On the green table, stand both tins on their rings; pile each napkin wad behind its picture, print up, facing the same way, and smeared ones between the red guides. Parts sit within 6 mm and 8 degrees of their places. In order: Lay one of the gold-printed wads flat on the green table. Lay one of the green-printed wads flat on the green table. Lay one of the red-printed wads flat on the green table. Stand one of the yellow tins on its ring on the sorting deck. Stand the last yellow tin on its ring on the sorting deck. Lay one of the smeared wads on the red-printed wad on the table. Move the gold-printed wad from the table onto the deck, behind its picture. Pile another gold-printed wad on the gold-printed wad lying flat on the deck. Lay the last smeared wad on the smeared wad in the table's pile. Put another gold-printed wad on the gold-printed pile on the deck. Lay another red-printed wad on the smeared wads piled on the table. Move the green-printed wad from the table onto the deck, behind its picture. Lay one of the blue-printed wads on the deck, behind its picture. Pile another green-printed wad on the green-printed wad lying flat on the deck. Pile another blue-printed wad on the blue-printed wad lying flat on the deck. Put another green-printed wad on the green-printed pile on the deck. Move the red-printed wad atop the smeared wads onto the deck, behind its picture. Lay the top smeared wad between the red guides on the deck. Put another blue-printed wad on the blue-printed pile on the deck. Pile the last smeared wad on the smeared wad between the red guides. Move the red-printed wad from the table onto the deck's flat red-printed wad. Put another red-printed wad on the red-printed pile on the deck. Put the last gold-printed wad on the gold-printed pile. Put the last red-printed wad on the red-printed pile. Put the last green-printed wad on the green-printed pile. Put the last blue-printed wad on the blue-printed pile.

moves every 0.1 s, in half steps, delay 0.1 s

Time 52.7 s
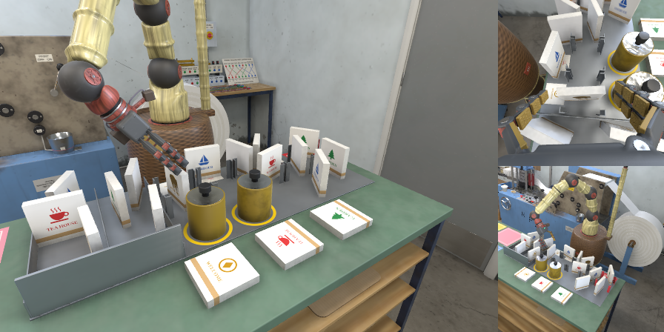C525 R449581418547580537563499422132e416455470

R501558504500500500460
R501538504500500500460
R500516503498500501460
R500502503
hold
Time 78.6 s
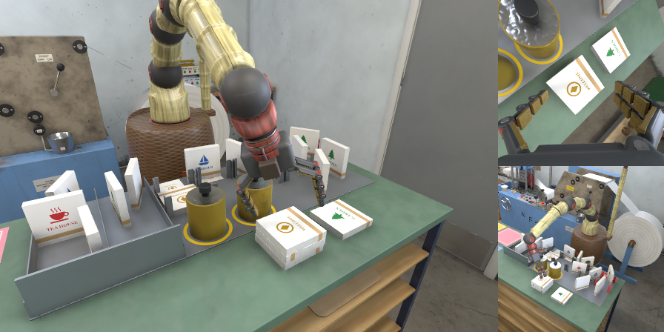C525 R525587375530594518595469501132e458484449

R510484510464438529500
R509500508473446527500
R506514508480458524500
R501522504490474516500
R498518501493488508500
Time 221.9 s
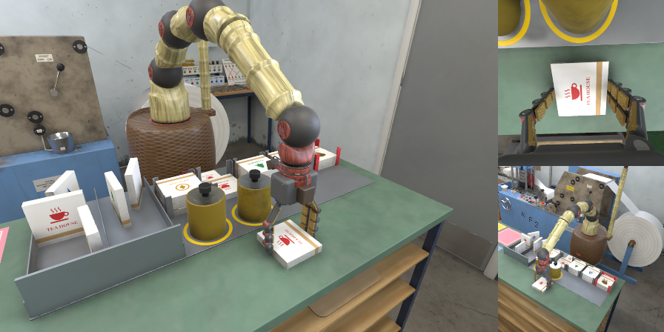C525 R527611376501600500583500555103e473493453

R496484501
R497454503
R497422503
R493392508500496500500
R485376517501488502500
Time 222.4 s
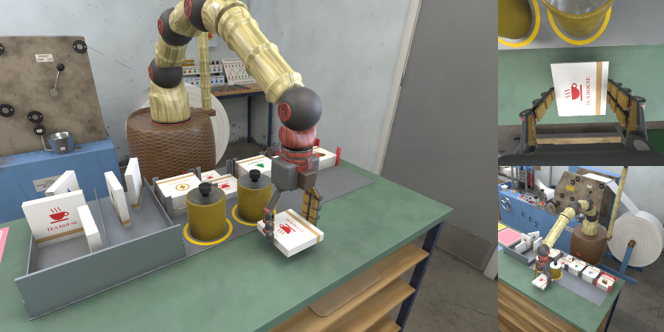C525 R527600377501600499583500555103e471487455

R471376537501472502500
R452388562503456500500
R436402583503442500500
R426416596501432502500
R424448600501428502500
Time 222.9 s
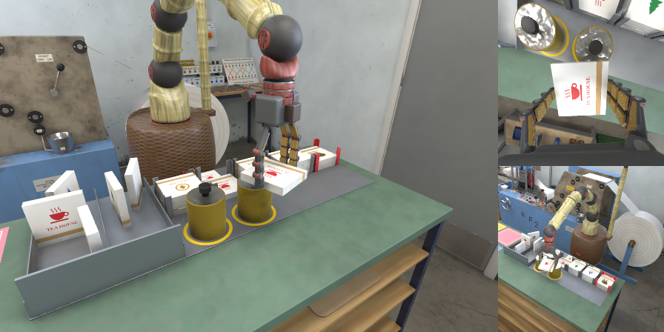C525 R516571392501600499557500582103e461463470

R425482602504428502500
R426510599504428502500
R426526599503428503500
R424540603501426502500
R422550604501426502500
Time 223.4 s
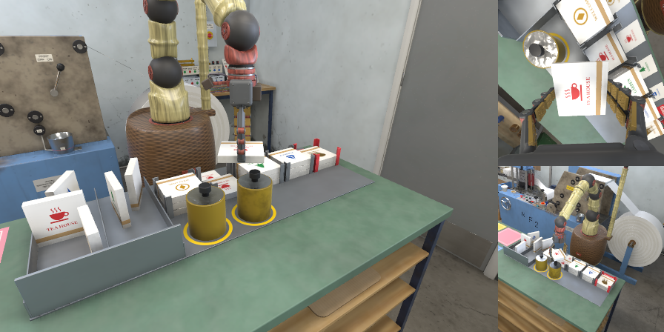C525 R498570416501600499499501600103e446446490

R431568592501436502500
R445580572501448502500
R466564543503468500500
R482534519503484500500
R492510509
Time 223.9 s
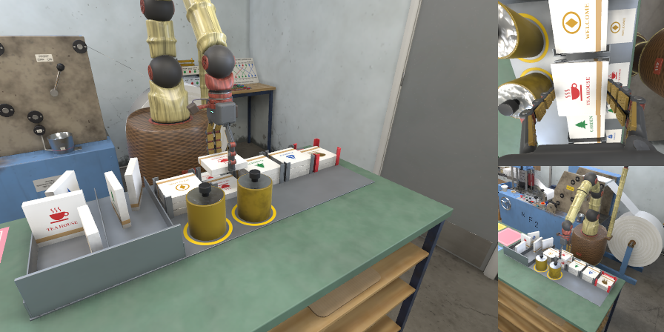C525 R482588437501600500447501585103e441444498

hold
hold
R496496501
hold
hold
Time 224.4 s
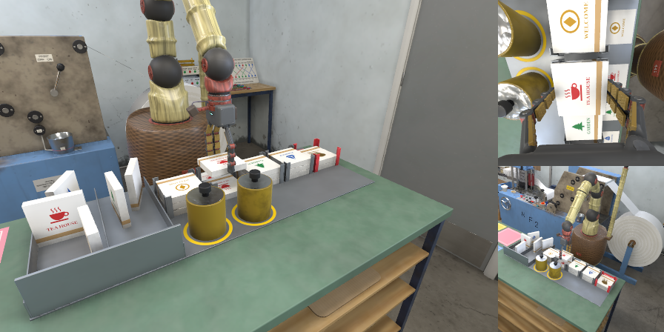C525 R482589438500600500446500584103e441445498

hold
R499498498
Re500510503
hold
R496496501
hold
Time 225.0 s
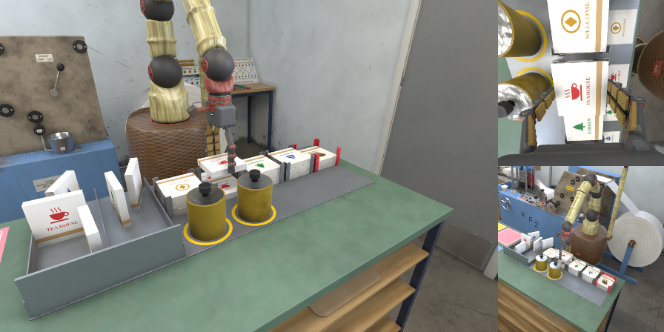C525 R482590438500600500446500584103e441445498

R497498503
R498502504499498498500
R497508505
R495520504
R497534503
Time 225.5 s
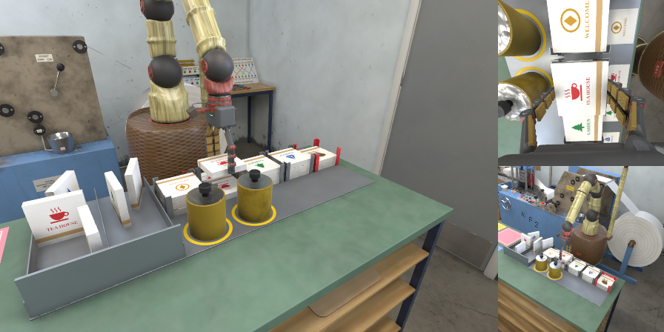C525 R482591438501600500445501584103e440446498

R499548498
R497552500
R497542500
R497528503497500500529
R497512503
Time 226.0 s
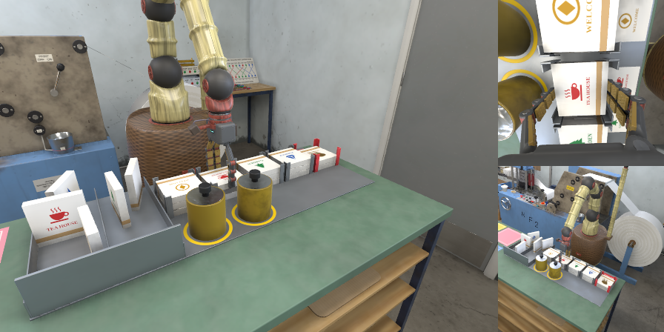C525 R482603438501600500445500584103e445451492

R498504501500500500500
hold
R497498500
hold
hold
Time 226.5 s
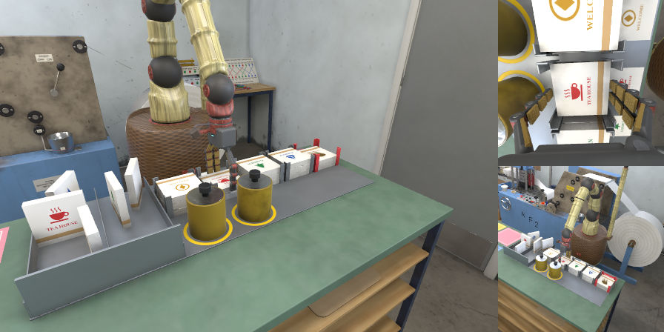C525 R482605438500600500445501584121e446452491

hold
hold
R498488501
R496474501
R489448499500502497500
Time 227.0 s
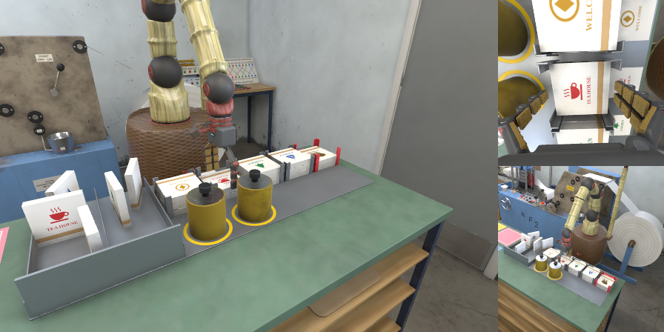C525 R482604438500600500445501584132e446452491

R475426495500504497492
R445430486502508493500
R416448478504512489500
R391462470506514485500
R378464467507516484500
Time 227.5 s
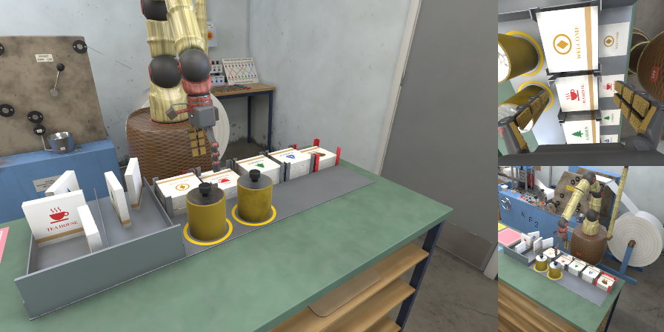C525 R468589435508600501451503587131e434444499

R374466468507518484500
R377466469509518485500
R375464467509518485500
R375464467509518485500
R391470473508514488500
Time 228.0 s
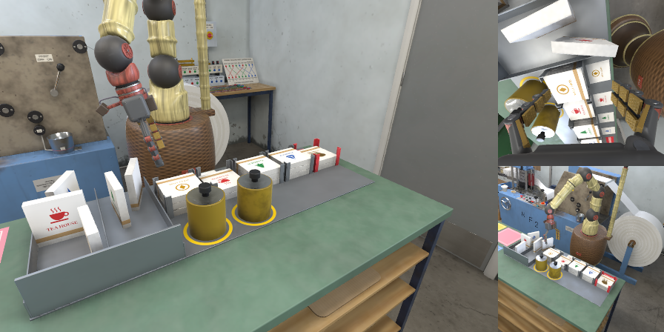C525 R435579425525597505467504594124e418442499

R411476479507512492500
R446484487505508496500
R475490495
R494496502
hold
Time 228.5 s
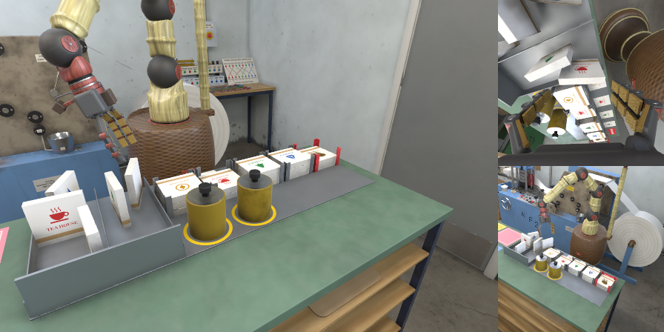C525 R418575421532594507474501597124e410443495

R500498503
hold
hold
hold
R503496503
R505496506
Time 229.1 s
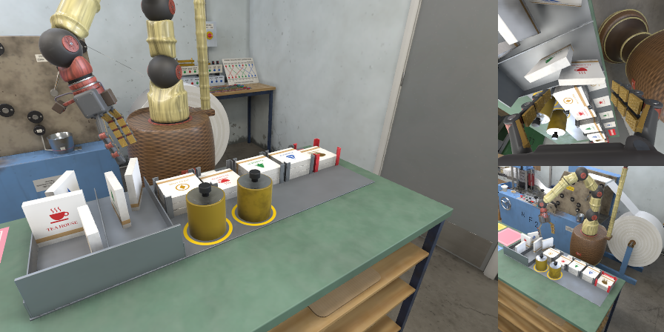C525 R418575421532595507474501597124e410443495

hold
hold
hold
R500500503502502499508
R498508504
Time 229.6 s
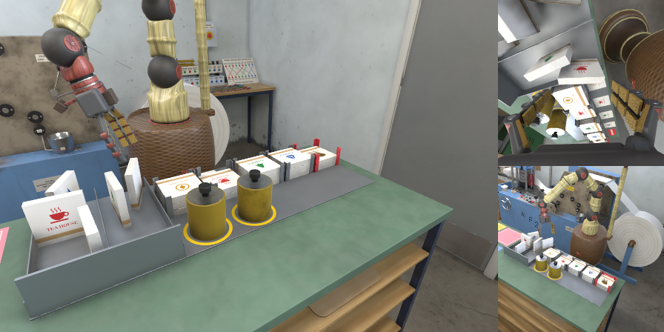C525 R418575421532595507474501597124e410443495

R500524503
R501538504
R503544503
R500542503498500501460
R500528503498500501460
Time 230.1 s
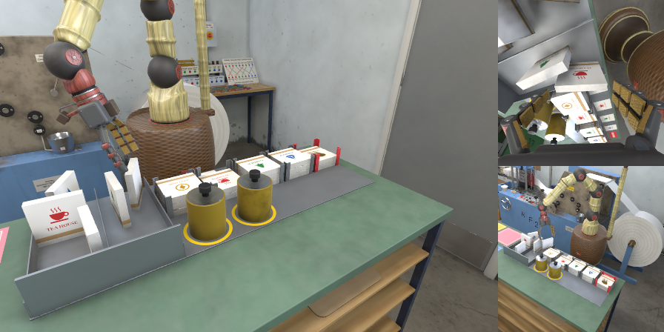C525 R418582421532594508475500597128e409446490

R500512503500500500460
R500500503500500500460
R501498504500500500460
R503496503498500501460
R503498503498500501460
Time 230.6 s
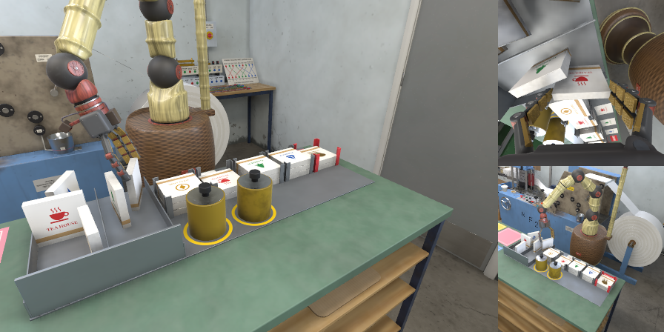C525 R418588421532594508475500597114e408448487

R500498503499500498490
R500500503499500498490
R500500503500500500490
R501502502500500500490
R503502503500500500490
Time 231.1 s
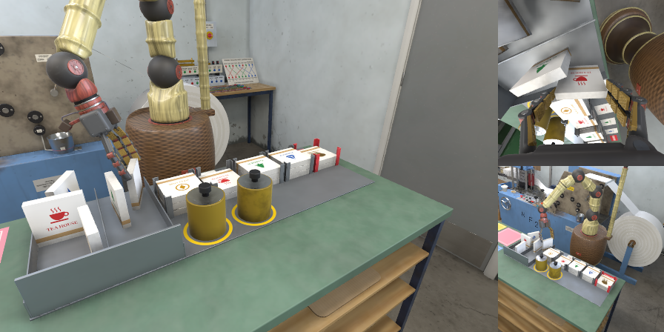C525 R418587421532594508475501597105e408448488

R501500504500500500490
R501494504
R501482504
R501452502500502500500
R506418501500504500500
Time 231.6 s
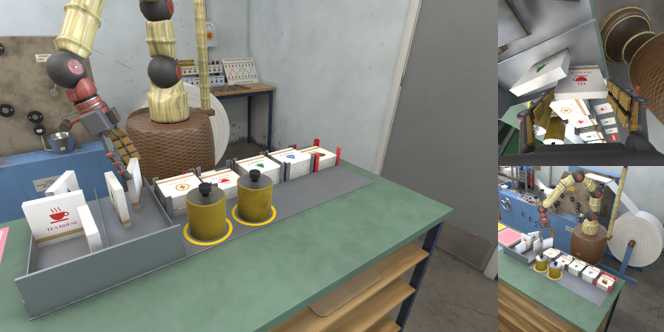C525 R418586421532594508475500597106e408447489

R519386495507512499500
R536372487516524497490
R564390471528544493490
R590424458539562491490
R602460454546568493500
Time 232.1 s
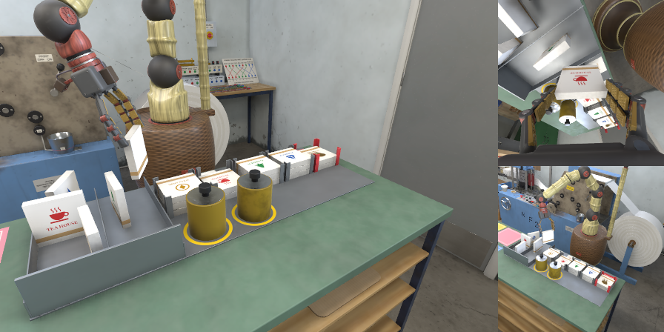C525 R424561419535593510489494599103e412439498

R604484454549568494500
R604496457550568495500
R602502458552566497500
R602502458553564498500
R602504458555562502500
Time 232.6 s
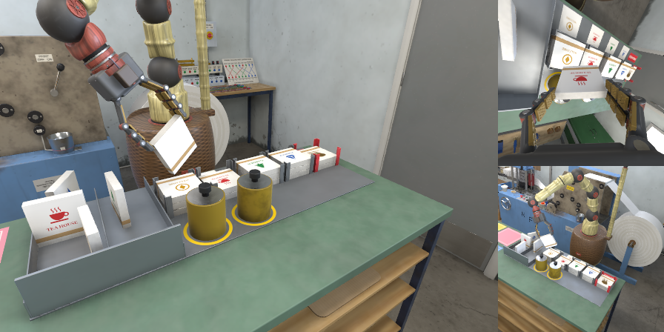C525 R454554405550583525550449570103e417445479

R604502457558560505500
R604504457559560506500
R603504455560558508500
R603504455563554508500
R604508457564552510500
